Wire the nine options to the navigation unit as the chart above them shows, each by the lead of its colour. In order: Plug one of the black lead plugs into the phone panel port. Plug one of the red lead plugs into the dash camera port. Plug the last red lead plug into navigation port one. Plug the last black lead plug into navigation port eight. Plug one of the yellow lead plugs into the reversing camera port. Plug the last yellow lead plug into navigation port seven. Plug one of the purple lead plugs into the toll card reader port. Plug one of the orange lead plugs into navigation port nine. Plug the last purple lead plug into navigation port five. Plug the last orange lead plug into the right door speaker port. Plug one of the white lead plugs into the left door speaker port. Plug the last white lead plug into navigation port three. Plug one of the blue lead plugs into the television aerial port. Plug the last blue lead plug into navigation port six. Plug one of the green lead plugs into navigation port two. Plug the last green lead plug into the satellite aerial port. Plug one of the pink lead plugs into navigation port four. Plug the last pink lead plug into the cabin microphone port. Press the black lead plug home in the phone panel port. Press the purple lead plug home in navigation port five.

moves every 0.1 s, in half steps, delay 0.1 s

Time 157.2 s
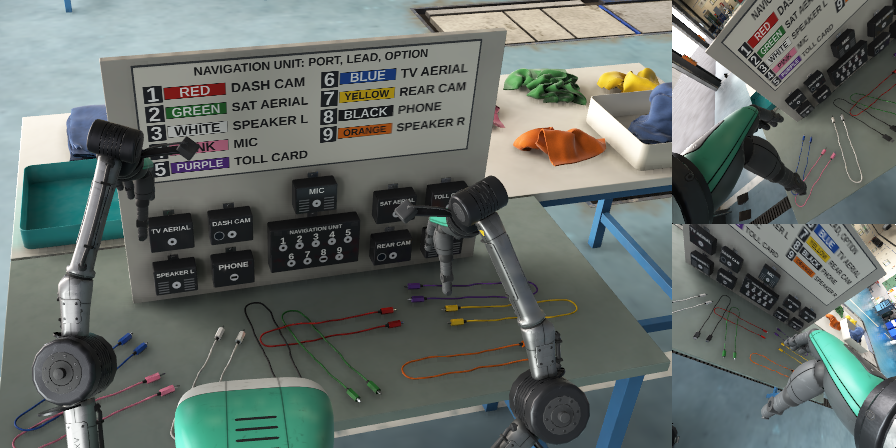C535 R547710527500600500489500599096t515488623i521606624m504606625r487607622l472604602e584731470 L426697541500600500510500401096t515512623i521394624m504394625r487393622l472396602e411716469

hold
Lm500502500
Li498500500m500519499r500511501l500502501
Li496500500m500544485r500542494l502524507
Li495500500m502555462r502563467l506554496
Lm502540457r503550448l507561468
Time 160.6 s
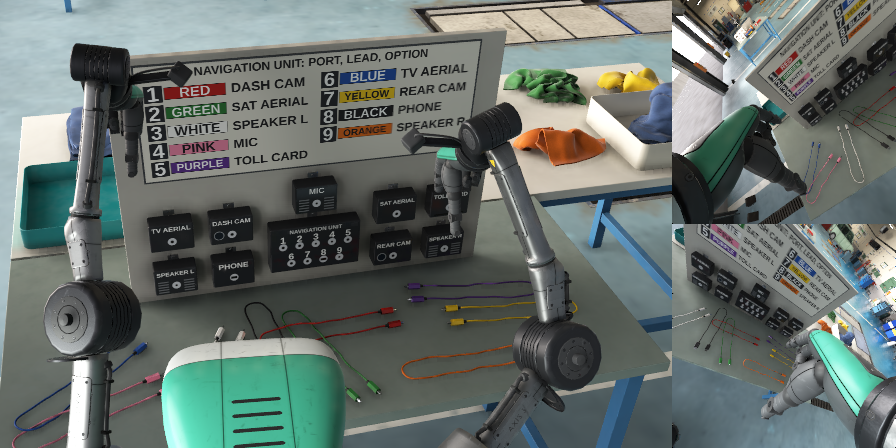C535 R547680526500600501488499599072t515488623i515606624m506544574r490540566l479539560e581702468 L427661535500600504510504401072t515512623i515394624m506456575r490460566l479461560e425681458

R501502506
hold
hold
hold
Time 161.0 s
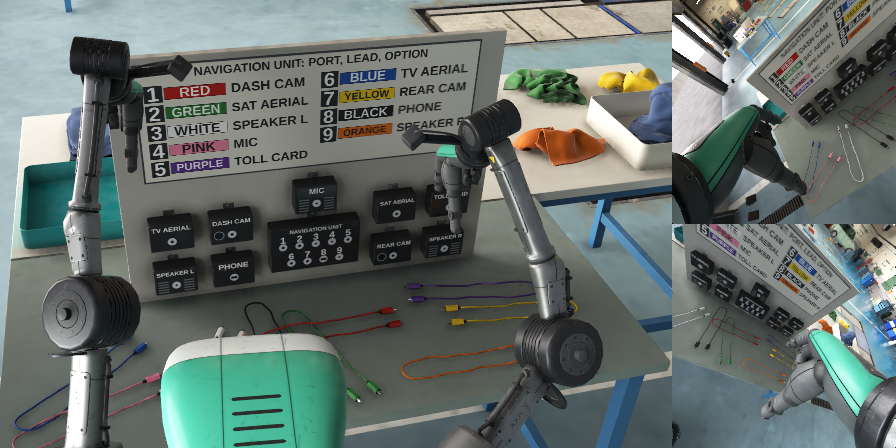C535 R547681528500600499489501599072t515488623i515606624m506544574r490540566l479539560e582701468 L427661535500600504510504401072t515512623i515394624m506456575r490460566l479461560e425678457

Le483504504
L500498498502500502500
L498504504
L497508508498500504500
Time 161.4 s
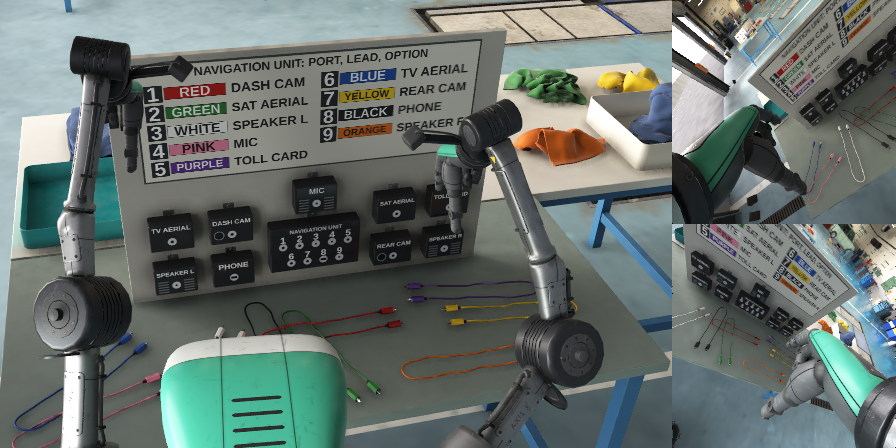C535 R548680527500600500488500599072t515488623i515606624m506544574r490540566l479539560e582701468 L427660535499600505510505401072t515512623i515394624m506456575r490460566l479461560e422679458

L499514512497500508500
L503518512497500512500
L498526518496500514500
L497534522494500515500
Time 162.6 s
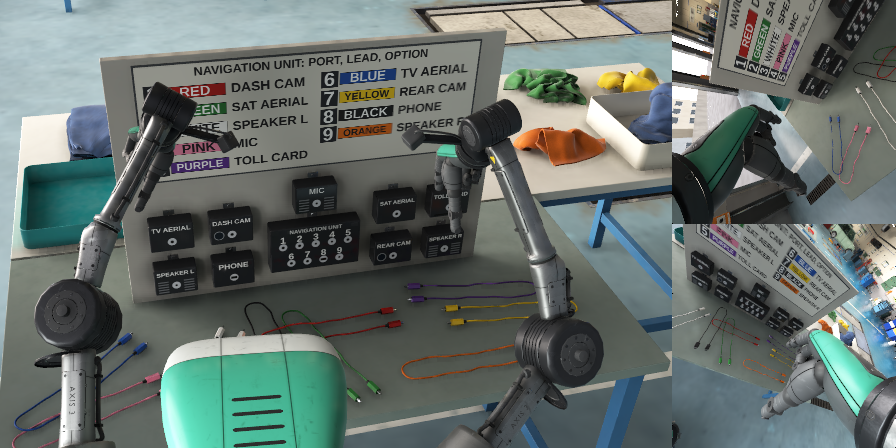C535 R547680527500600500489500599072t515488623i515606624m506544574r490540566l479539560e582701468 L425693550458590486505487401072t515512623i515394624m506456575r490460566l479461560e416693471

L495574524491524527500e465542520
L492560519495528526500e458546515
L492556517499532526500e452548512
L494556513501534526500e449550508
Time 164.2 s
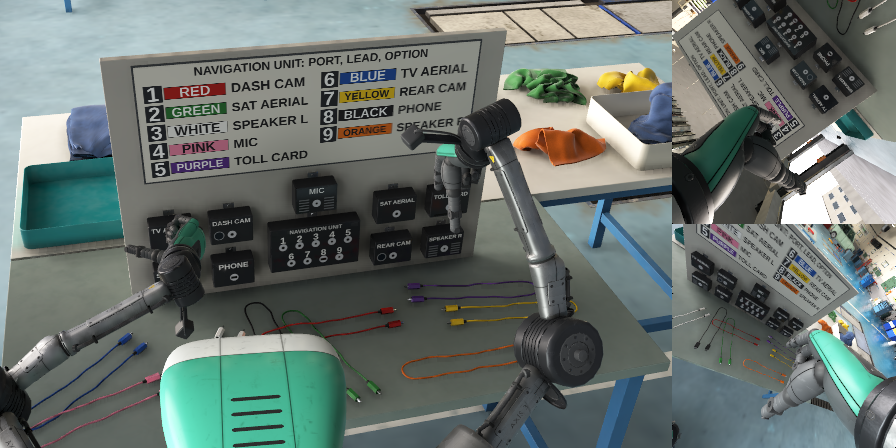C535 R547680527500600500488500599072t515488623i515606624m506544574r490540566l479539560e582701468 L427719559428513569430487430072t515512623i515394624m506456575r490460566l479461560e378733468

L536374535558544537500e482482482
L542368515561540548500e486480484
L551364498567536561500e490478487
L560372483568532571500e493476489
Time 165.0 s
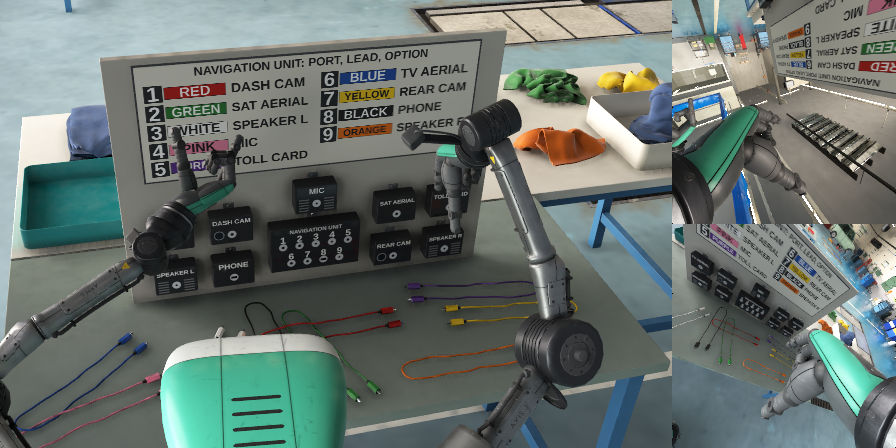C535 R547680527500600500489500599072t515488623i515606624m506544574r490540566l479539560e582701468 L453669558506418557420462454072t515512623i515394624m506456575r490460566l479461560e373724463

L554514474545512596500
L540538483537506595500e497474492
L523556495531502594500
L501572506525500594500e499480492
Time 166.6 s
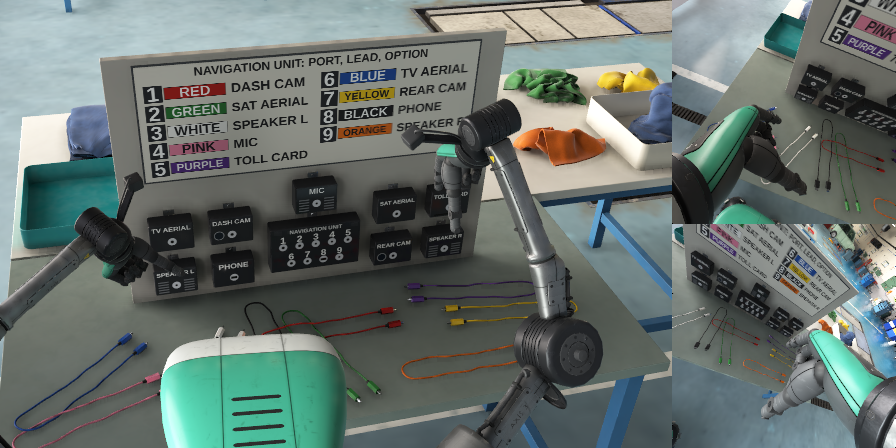C535 R547680527500600500488500599072t515488623i515606624m506544574r490540566l479539560e582701468 L425734549559576528572466440072t515512623i515394624m506456575r490460566l479461560e368717454

L439550456484498546500e489514491
L444538461487498543500e491514493
L452530464487500537500
L460522469490500531500
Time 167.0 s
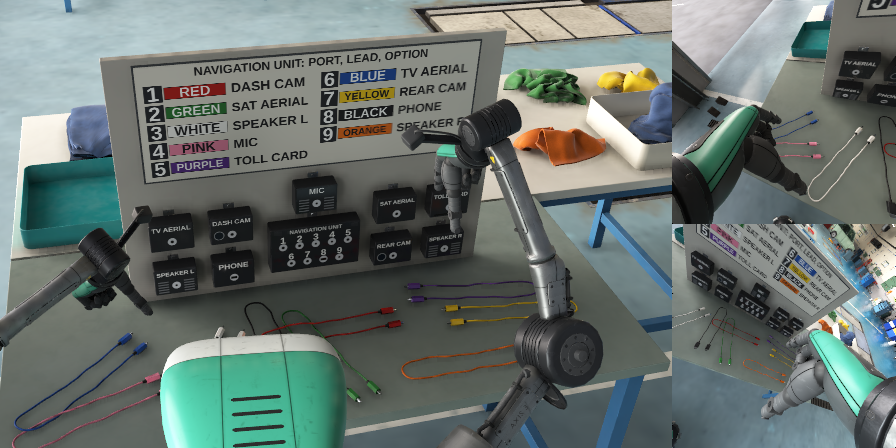C535 R547680527500600500489500599072t515488623i515606624m506544574r490540566l479539560e582701468 L410744540530593521581487443072t515512623i515394624m506456575r490460566l479461560e365720451

L467516472493498525500
L475512477494498519500e495508495
L480508483494498515500e496512500
L485506488495498509500e498506500
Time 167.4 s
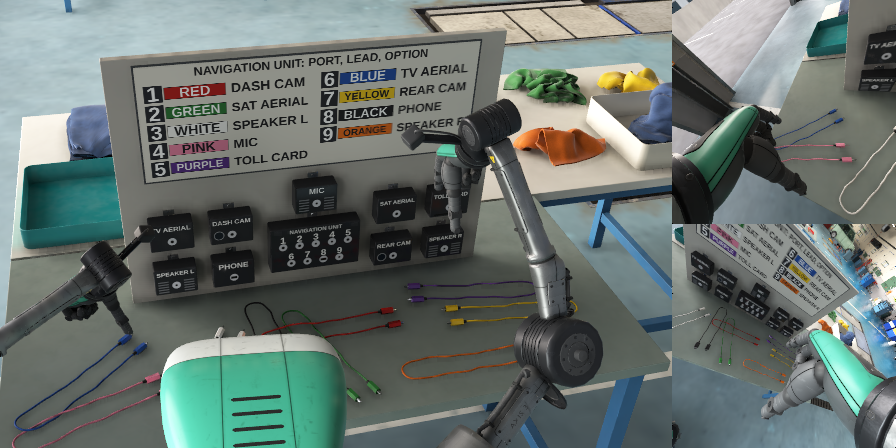C535 R547680527500600500488500599072t515488623i515606624m506544574r490540566l479539560e582701468 L403748534513598516583498444072t515512623i515394624m506456575r490460566l479461560e363721449

L493502493497500506500
L500500498500500502500
hold
hold
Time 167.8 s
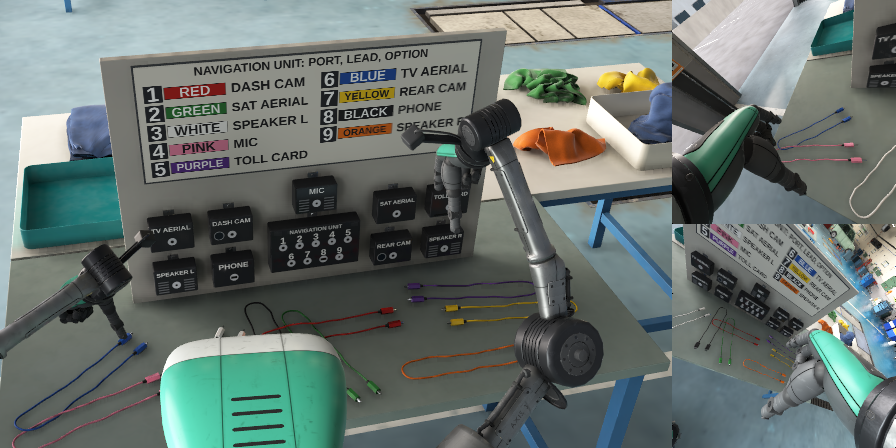C535 R547680527500600500489500599072t515488623i515606624m506544574r490540566l479539560e582701468 L401748533510598515583500445072t515512623i515394624m506456575r490460566l479461560e363721448

hold
R508526501498510504500t500504501i500497501e520508484 L474502479499500492500t500496501i500503501
R516554502493520507500t500509502i500491502e538520468 L447506455500500486500t500491502i500509502
R524584501490530513500t500511501i500489501e551538464 L421508434501500478500t500489501i500511501
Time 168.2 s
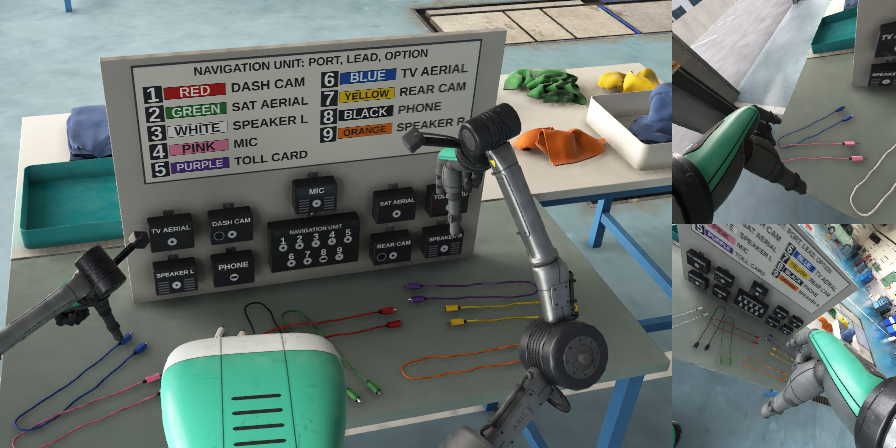C535 R548682528499600499491501600071t515489623i515605624m506544574r490540566l479539560e583701467 L400749532511598514583498445071t515511623i515395624m506456575r490460566l479461560e362722446

R528602499490536515500t500512500i500488499e555554464 L409510420499498474500t500488499i500512499
R532614502490540517500t500510496i500489493 L405510418499498472500t500490496i500511493
R534614504492542519500t500510490i500488485 L411510424499498474500t500490490i500513485
R534614504494544519500t500512483i500489484 L427510439499498478500t500488484i500511484
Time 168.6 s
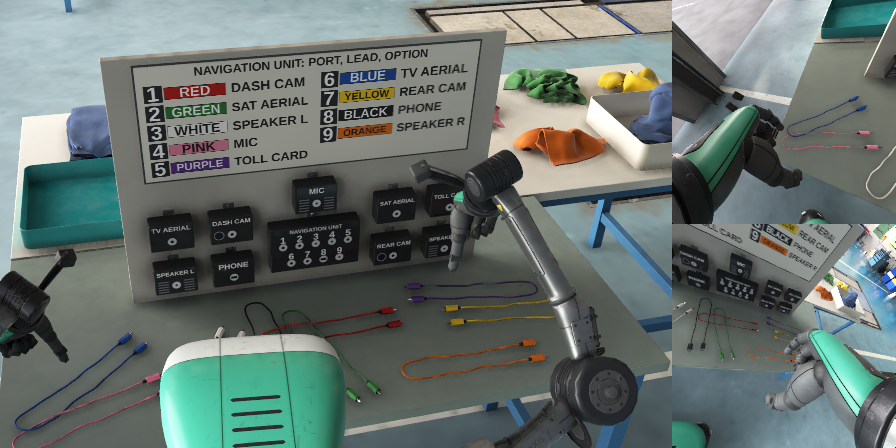C535 R554706528486599493519509598044t515505623i516586621m506544574r490540566l479539560e594712460 L380751515531594515582482446044t515495622i515414621m506456575r490460566l479461560e353730423

R534614504494542519500i501490490 L449506455500498484500t501491486i501510489
R532616504494542519500t501510491i502490496 L475502477t501489491i502510496
R532614502496542520500t501511497i501490499 L491500493t501490497i501510500
R532610502498542520500t501511499i500495500 Lt501489499i501505500
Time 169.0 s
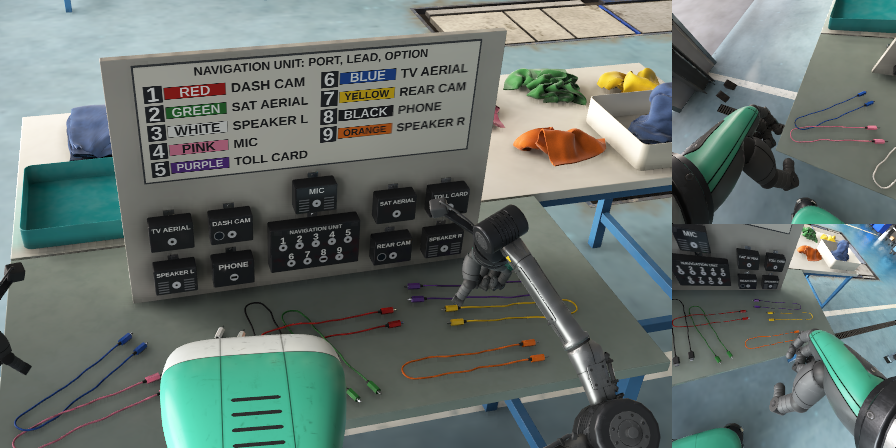C535 R560730528470595496547518587024t516518607i517572608m506544574r490540566l479539560e603725451 L371752507539591516580474446023t517481607i517429607m506456575r490460566l479461560e352735409

R530600502500538518500t501505500i499500500 Lt500495500i499500500
R522580499500530514500t500500499i501496498m500500499r500500499l500500499 Lt500499499i501504498m500500498r500499499l500500499
R514556498501522508500t499494500i500497500m501500500r500499500 Lt499506500i500502500m500500499r500499500
R508528499500512504500t500501500r500499500 Lt501500500
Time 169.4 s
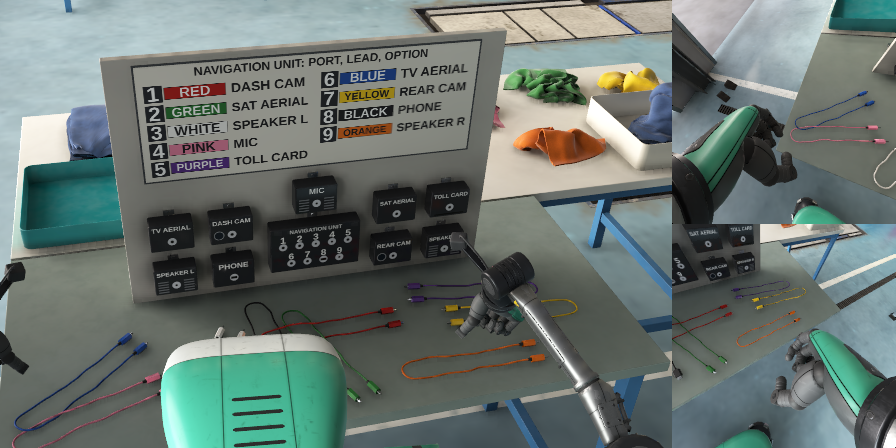C535 R565749528459591504564525572015t517525606i517567607m506543573r490540566l479539559e607733440 L371752507539591515581474447014t517474606i517433607m506456573r490460566l479461559e352735409

R502510500m500500501r500500501 Lt500497499i500503499
Rt501504500l500500501 Lt501488497i502510496m500500498r500500497l500500498
Rt500504499i501495498m500500499r500501499l501500500 Lt500498500i500500501m500500501r500501500l500500501
Rt500501500i500500499m500501500r500500499l500500501 Li499497502l500500501
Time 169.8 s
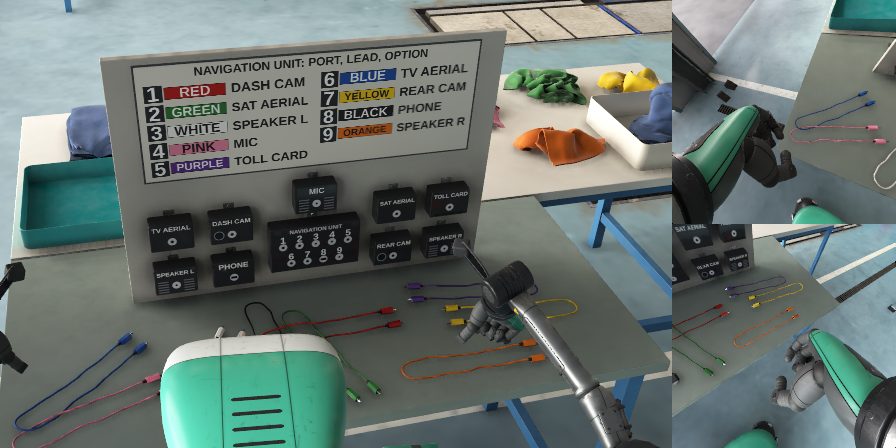C535 R565752529458591506566526570013t517527606i517566608m506543574r490540567l479539560e607734439 L371752507539591515581474447006t517469605i519439605m506456572r490459565l479461558e352735409

Rt500501500i500501500m500500501 B503498501
Rm500500501 B507494502
B513489504
B518484505
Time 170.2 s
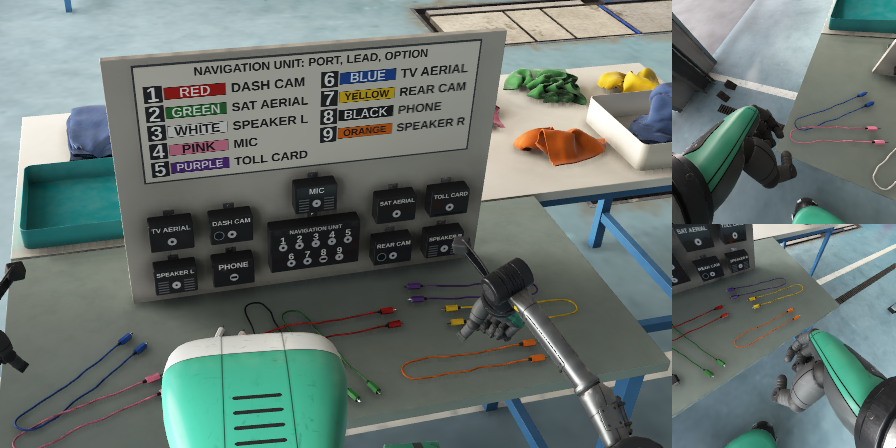C535 R566751530459591506566526571012t517528606i518566607m506543575r490540566l479539560e608734440 L372752508539591516581474447012t517472606i517434608m506456574r490460566l479461560e353735410

B524480506
B528476507
R502500502 L502500502 B533473509
B536470510
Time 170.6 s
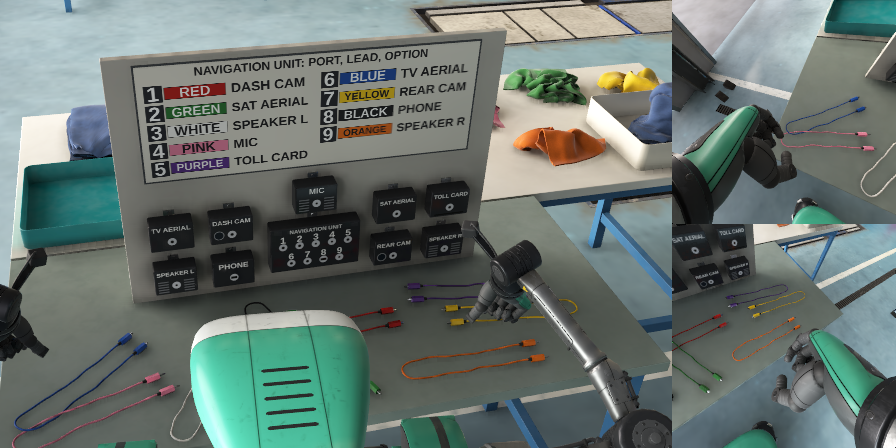C535 R571752544459591505565526572012t517528606i518566607m506543575r490540566l479539560e614734453 L378752518539591516582474448012t517472606i517434608m506456574r490460566l479461560e360735418

B539468511
B542466511
B544464512
B545463512
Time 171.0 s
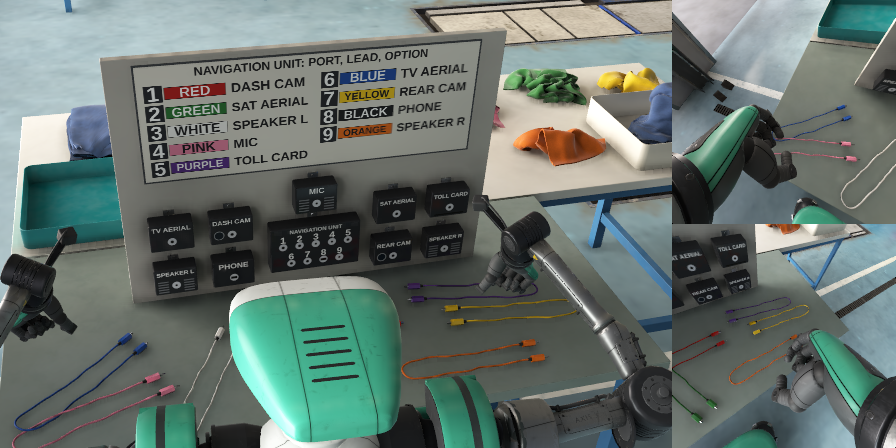C535 R579751565458591503562526574012t517528606i518566607m506543575r490540566l479539560e624734475 L386752533538591518583474451012t517472606i517434608m506456574r490460566l479461560e371735432

B545462513
B545463512
B543464512
B542465511
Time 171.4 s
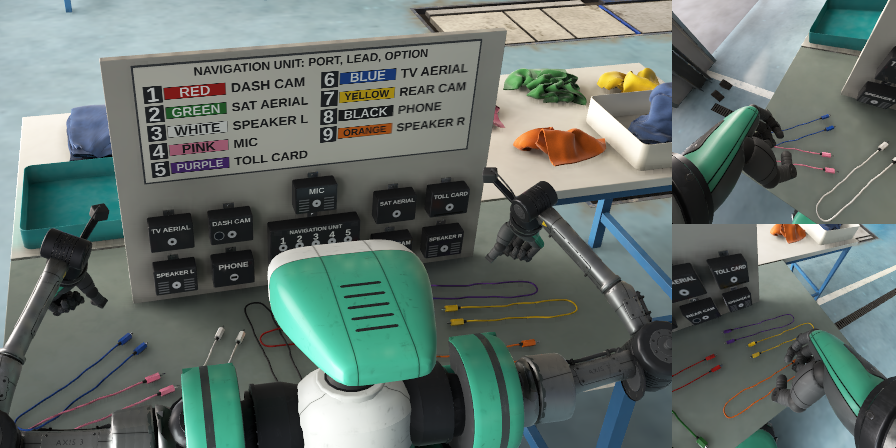C535 R587752589458591502560526576012t517528606i518566607m506543575r490540566l479539560e635734500 L395752550537591519585474454012t517472606i517434608m506456574r490460566l479461560e383735448

B539467511
B536470510
B533473509
B529476508
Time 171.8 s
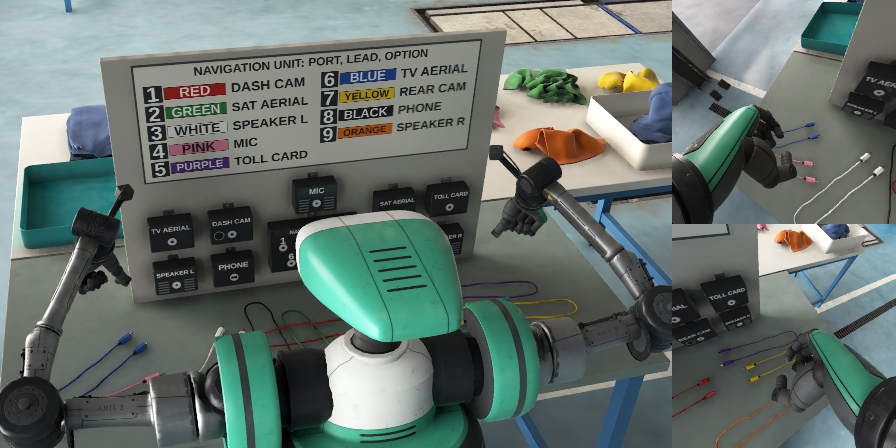C535 R592752610458591500557526578012t517528606i518566607m506543575r490540566l479539560e643734523 L402752565537591520587474457012t517472606i517434608m506456574r490460566l479461560e394735463

B524480506
B518485505
B513489504
B507493502
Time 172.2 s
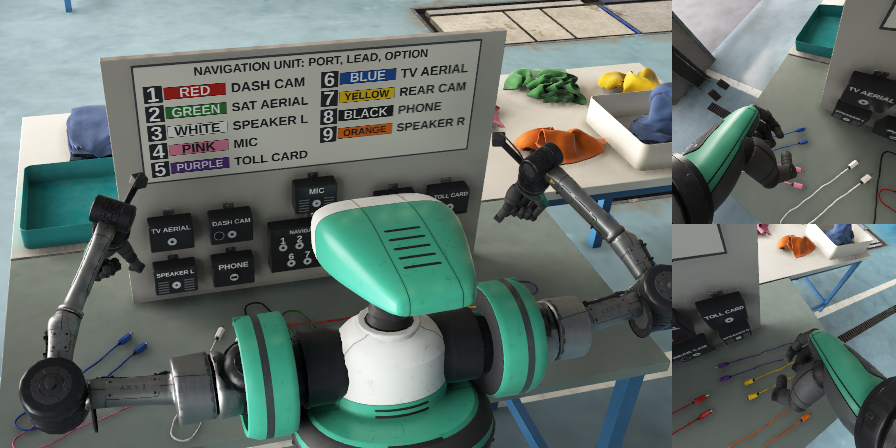C535 R595752623458591499556526579012t517528606i518566607m506543575r490540566l479539560e648734538 L406752574536591520587474458012t517472606i517434608m506456574r490460566l479461560e400735473

hold
hold
hold
hold
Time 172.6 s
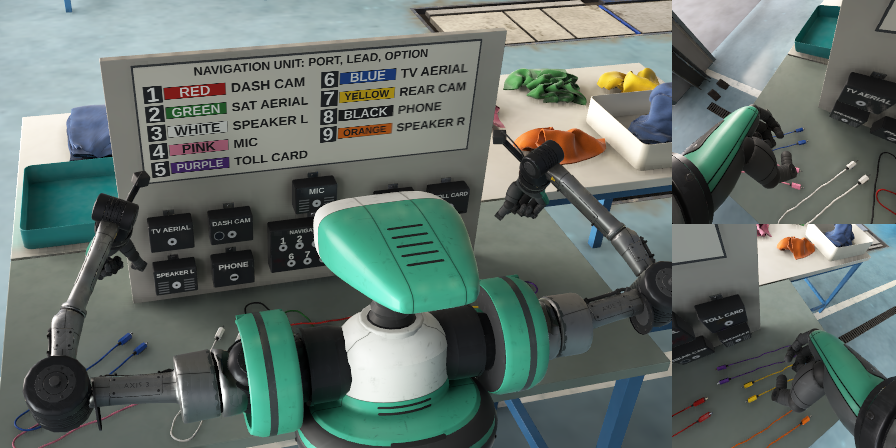C535 R596752623458591500556526579012t517528606i518566607m506543575r490540566l479539560e649734541 L406752575536591521587474458012t517472606i517434608m506456574r490460566l479461560e401735475

hold
hold
hold
hold
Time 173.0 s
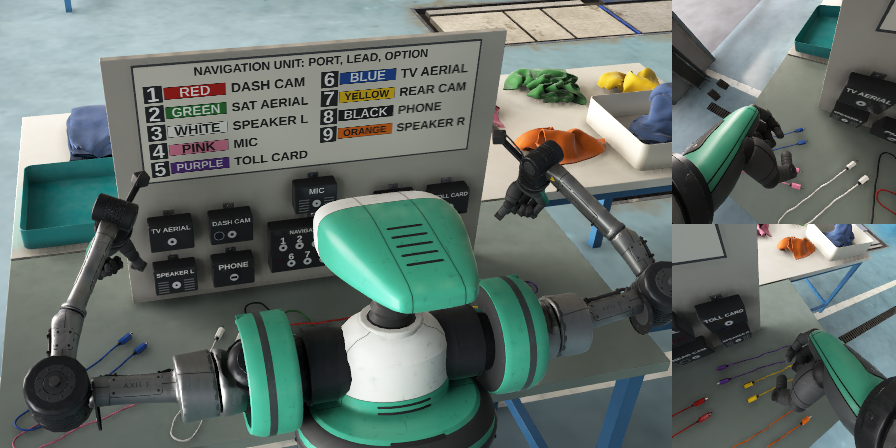C535 R596752624458591500556526579012t517528606i518566607m506543575r490540566l479539560e649734541 L407752575536591521587474459012t517472606i517434608m506456574r490460566l479461560e401735475

E500506
E499527
E498559
E497589
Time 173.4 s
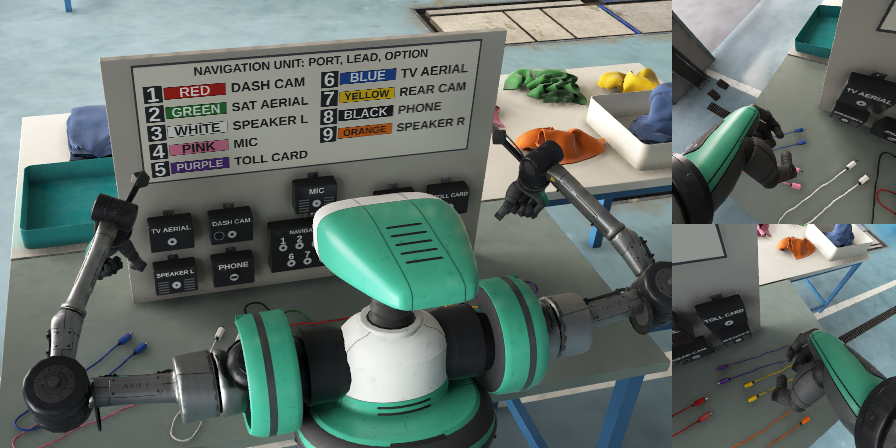C535 R596752624458591500556526579012t517528606i518566607m506543575r490540566l479539560e649734540 L406752575536591521587474459012t517472606i517434608m506456574r490460566l479461560e401735475

E497606
E497601
E498576
hold
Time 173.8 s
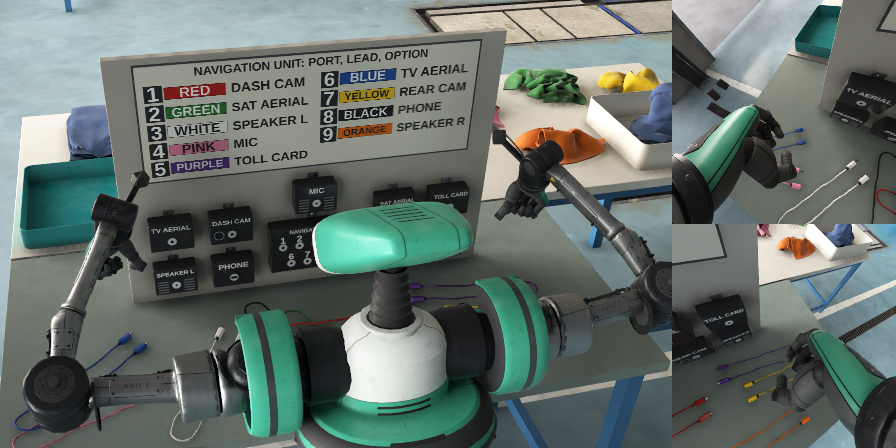C535 R596752624458591500556526579012t517528606i518566607m506543575r490540566l479539560e649734540 L406752575536591521587474459012t517472606i517434608m506456574r490460566l479461560e401735475

hold
hold
hold
hold
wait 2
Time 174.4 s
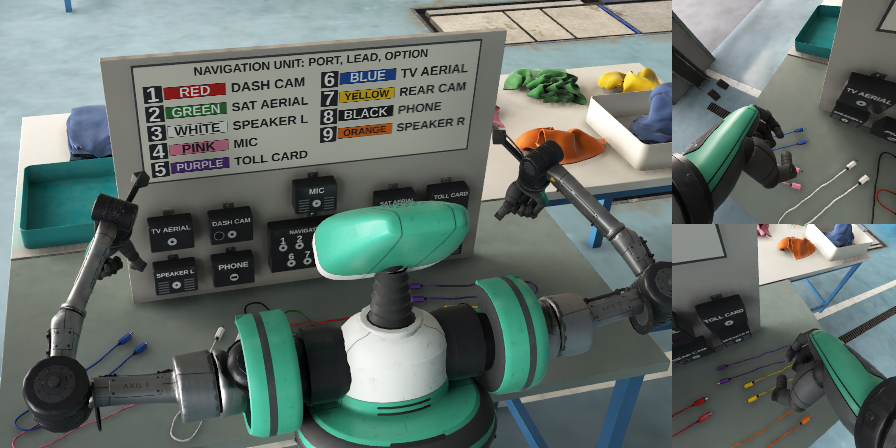C535 R596752624458591500556526579012t517528606i518566607m506543575r490540566l479539560e649734540 L406752575536591521587474459012t517472606i517434608m506456574r490460566l479461560e401735475

L509504498500488500500t500501500i500498500
L518510494501472502500
L529514493501458502500
L534516490501450502500
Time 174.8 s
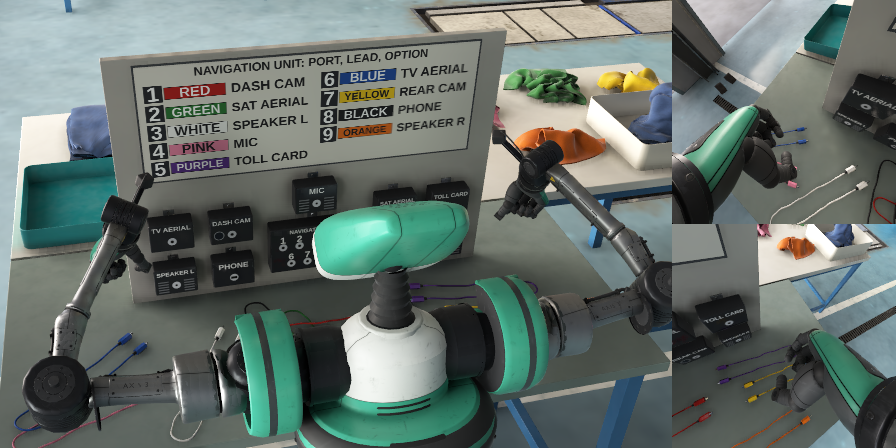C535 R596752624458591500556526579012t517528606i518566607m506543575r490540566l479539560e649734540 L409754574533591526592475470014t517473606i517433608m506456574r490460566l479461560e401735475

L535518490501448504500
L535518490501446504500
L537520493501446504500
L537518493499446504500
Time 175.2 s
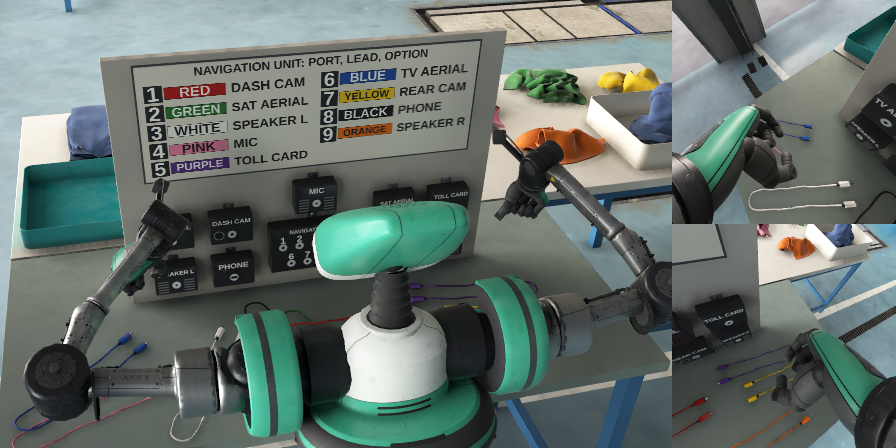C535 R596752624458591500556526579012t517528606i518566607m506543575r490540566l479539560e649734540 L415757573520591536597477502014t517473606i517432608m506456574r490460566l479461560e400734480

L533516494500452502500
L530514495500460502500e500486549
Re500498498 L528514497498464501500e506466543
Re500502500 L532516496498458501500e511440546
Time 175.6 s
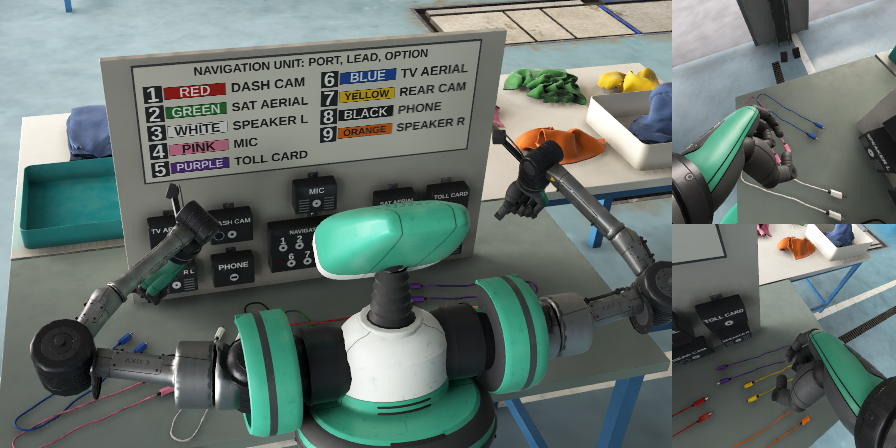C535 R596752624458591500556526579012t517528606i518566607m506543575r490540566l479539560e649734540 L422761571503591540590480539014t517473606i517432608m506456574r490460566l479461560e400731491

L534518494498450501500e518430552
L535518492499444504500e523436557
L534518494497444503500e528442561
L536520495498446501500e532446560
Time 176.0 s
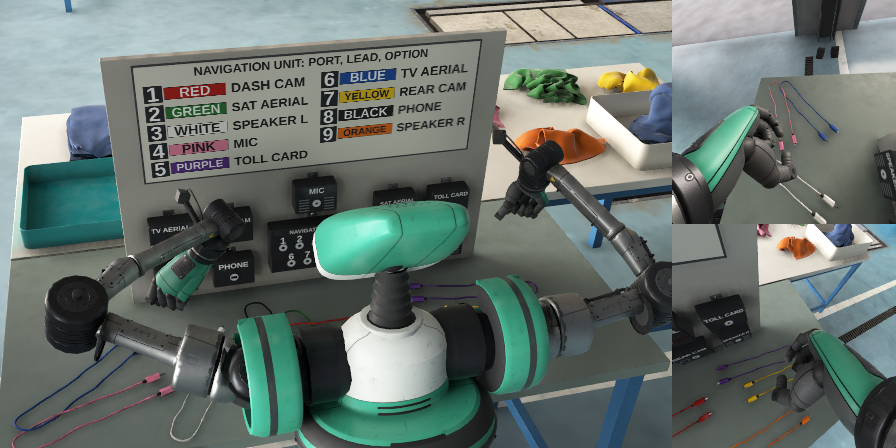C535 R596752624458591500556526579012t517528606i518566607m506543575r490540566l479539560e649734540 L428765570486592538570482569014t517473606i517432608m506456574r490460566l479461560e403718501

L536518495498446501500e531458555
L534518494498446501500e529476555
L534520494496446501500e524492551
L536520497496446501500e523496547
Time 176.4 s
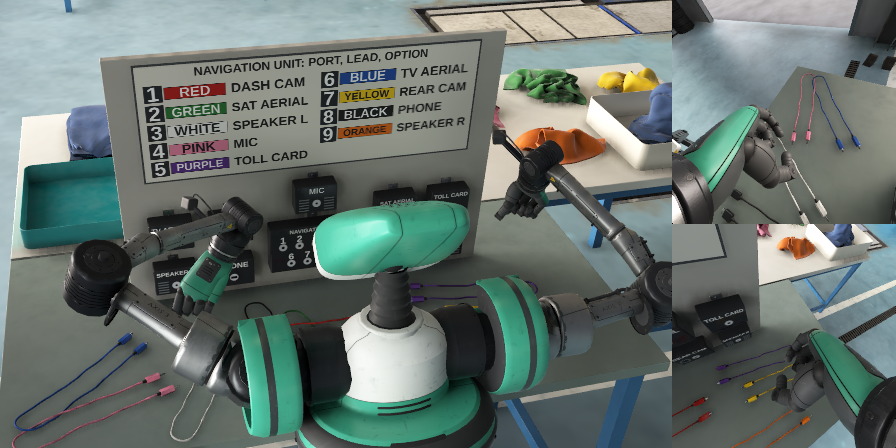C535 R596752624458591500556526579012t517528606i518566607m506543575r490540566l479539560e649734540 L435769569471592527538485591014t517473606i517432608m506456574r490460566l479461560e410710514

L536520497498446501500e521498540
L534520496498446500500
L532518496498446500500
L532520496496446499500
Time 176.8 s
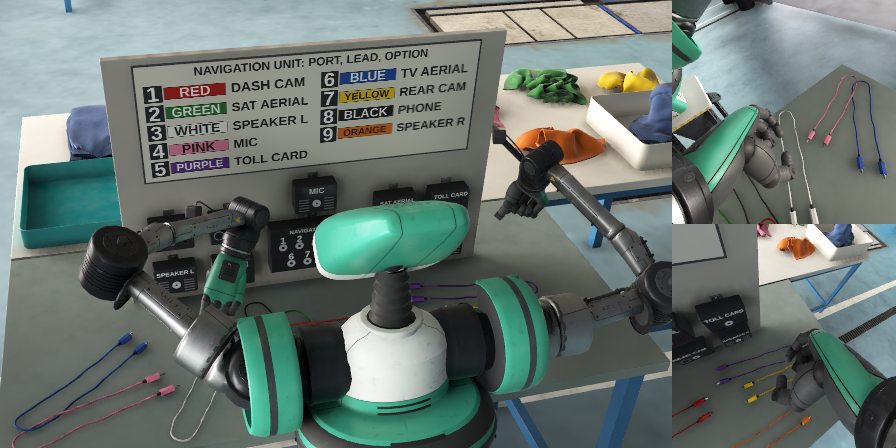C535 R596752624458591500556526579012t517528606i518566607m506543575r490540566l479539560e649734540 L442773567463592512500487599014t517473606i517432608m506456574r490460566l479461560e414709523

L534520496496446499500
L532520498496446499500
L532520498498446500500
L532520496499446498500
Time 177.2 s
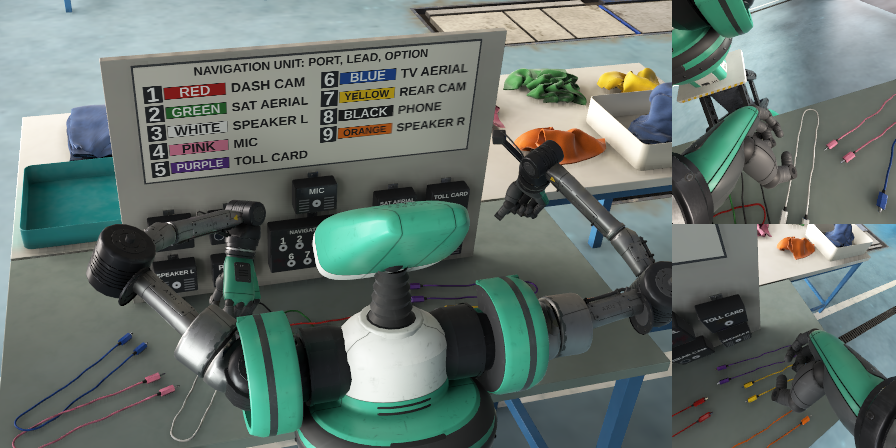C535 R596752624458591500556526579012t517528606i518566607m506543575r490540566l479539560e649734540 L449778566462592494461490592014t517473606i517432608m506456574r490460566l479461560e416712528

L532520496499446498500
L530520497497446497500
L530520497497446497500
L530520495499446498500
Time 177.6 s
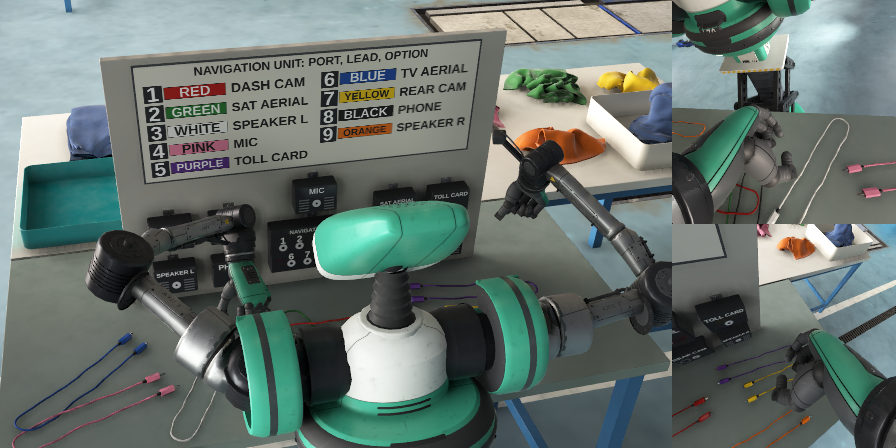C535 R596752624458591500556526579012t517528606i518566607m506543575r490540566l479539560e649734540 L456781565467592479432492573014t517473606i517432608m506456574r490460566l479461560e415715528

L530520495499446498500
L530520495499446496500
L530520495499446496500
L530522495499446496500
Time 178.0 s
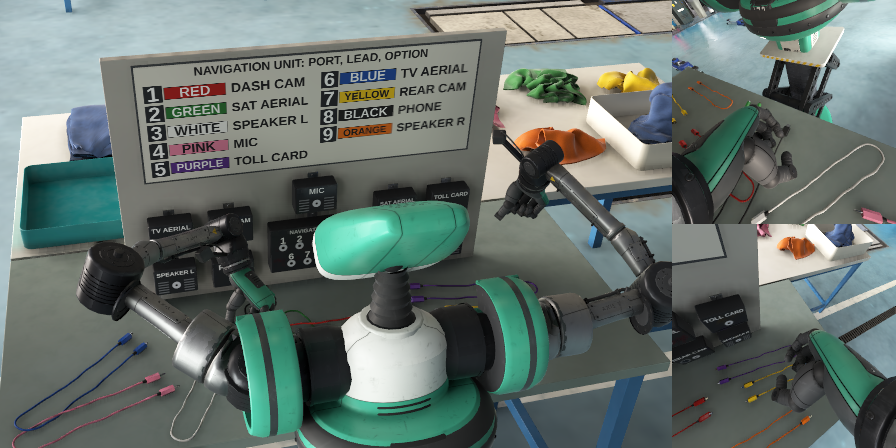C535 R596752624458591500556526579012t517528606i518566607m506543575r490540566l479539560e649734540 L464786564482592466407495536014t517473606i517432608m506456574r490460566l479461560e412718524

L531522493499446496500e473526460
L531520493501446496500e474528454
L529520493501446496500
L529520493501446496500
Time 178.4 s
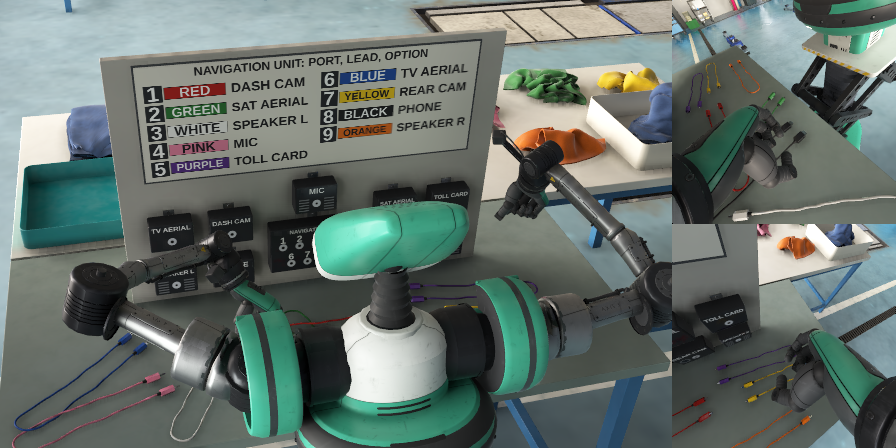C535 R596752624458591500556526579012t517528606i518566607m506543575r490540566l479539560e649734541 L471791563499592461400497497014t517473606i517432608m506456574r490460566l479461560e407723517

L529530493501448496500
L522550495503462497500e487536470
L511572497502476499500e490544483
L505574497
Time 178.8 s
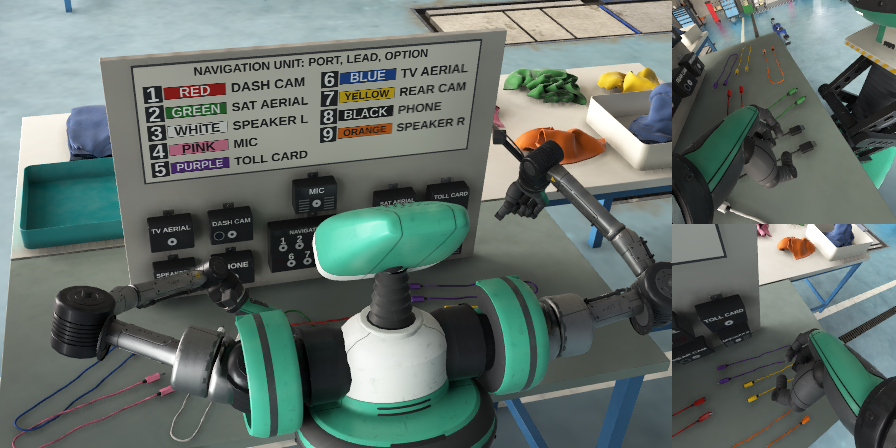C535 R596752623458591500556526579012t517528606i518566607m506543575r490540566l479539560e649734541 L476799561513592463406499466014t517473606i517432608m506456574r490460566l479461560e403728508

L502558499
L500534498
hold
hold
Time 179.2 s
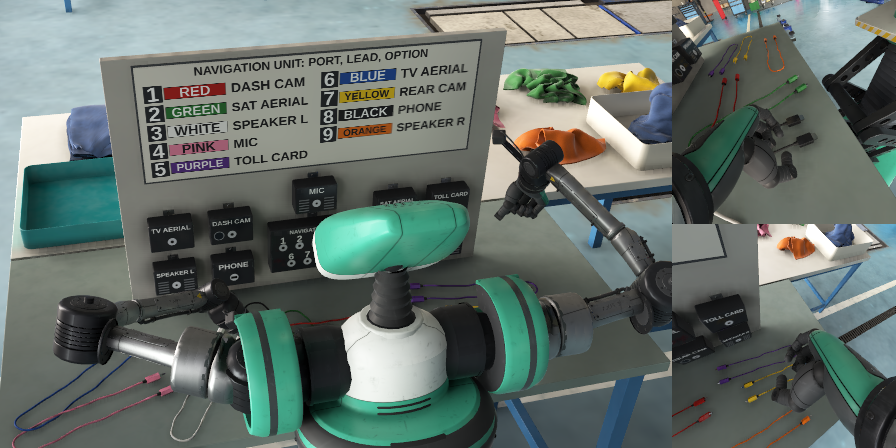C535 R596752624458591500556526579012t517528606i518566607m506543575r490540566l479539560e649734540 L477810561514592463407500463014t517473606i517432608m506456574r490460566l479461560e403733509

L500498500
hold
hold
hold
L500498500
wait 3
L506518500500498500500
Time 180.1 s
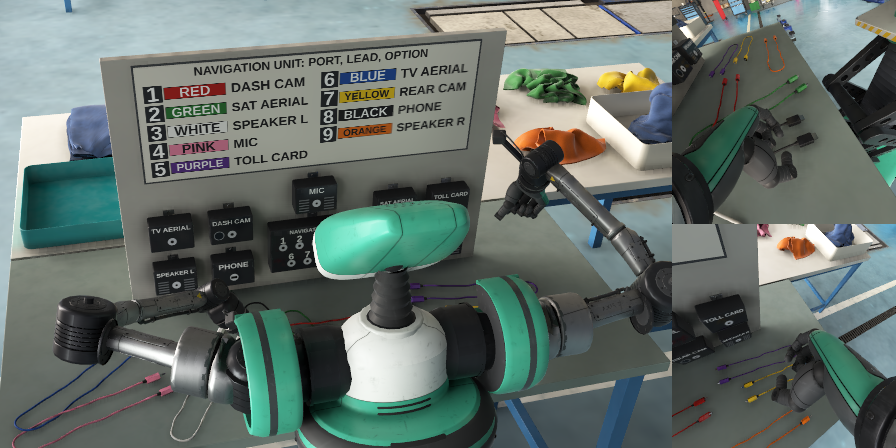C535 R596752624458591500556526579012t517528606i518566607m506543575r490540566l479539560e649734540 L477810561514592464407500463014t517473606i517432608m506456574r490460566l479461560e403733509

L513538499
L514542495
L511532490
L509518482
